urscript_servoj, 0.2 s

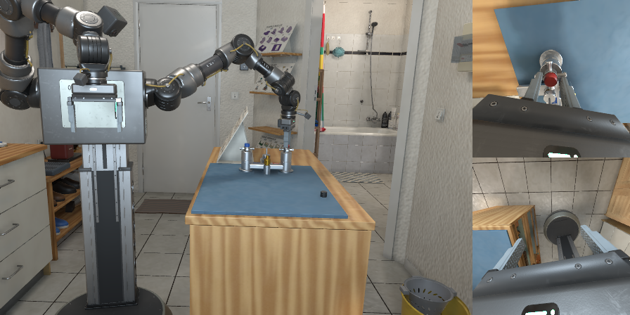R joints 141 -12 -121 92 -44 48 -160, 452 62 1144, 0 0 -100, 0 -100 0, 110. L joints 34 131 -103 84 -31 38 -60, -59 793 999, 0 0 -100, 87 -50 0, 35. Torso joints 736. Base. Camera 1538 242 1292, -96 19 -21, 19 98 3
servoj([2.4539, -0.2031, -2.1178, 1.5970, -0.7626, 0.8401, -2.8008]) # right
rq_move(0) # right
servoj([0.5913, 2.2938, -1.8042, 1.4685, -0.5355, 0.6703, -1.0402]) # left
rq_move(175) # left
set_torso([0.736])
set_base([0.000, 0.000, 0.0000])

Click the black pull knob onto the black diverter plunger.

servoj([0.5511, 2.3165, -1.7589, 1.4743, -0.5493, 0.6989, -1.0331]) # left
rq_move(154) # left
set_base([0.000, 0.000, 0.0002])
